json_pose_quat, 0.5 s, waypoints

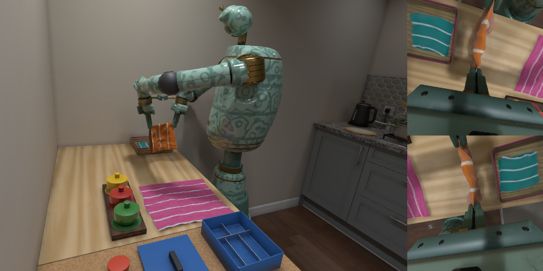R 317 -106 203, 20 8 -98, 39 -92 0, 3. L 440 -55 200, -20 -9 -98, -39 92 0, 2. Base. Camera 304 1185 537, -11 -95 -28, -99 9 10
{"right": {"position": [0.317, -0.106, 0.203], "rotation": [0.020, -0.974, -0.200, -0.109], "gripper": 0.003}, "left": {"position": [0.440, -0.055, 0.200], "rotation": [0.105, 0.197, -0.974, 0.024], "gripper": 0.002}, "base": [0.000, 0.000, 0.000]}

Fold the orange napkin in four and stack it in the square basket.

{"right": {"position": [0.318, -0.085, 0.203], "rotation": [0.023, -0.968, -0.228, -0.107], "gripper": 0.005}, "left": {"position": [0.439, -0.025, 0.201], "rotation": [0.105, 0.199, -0.974, 0.022], "gripper": 0.000}, "base": [0.003, -0.004, -0.051]}
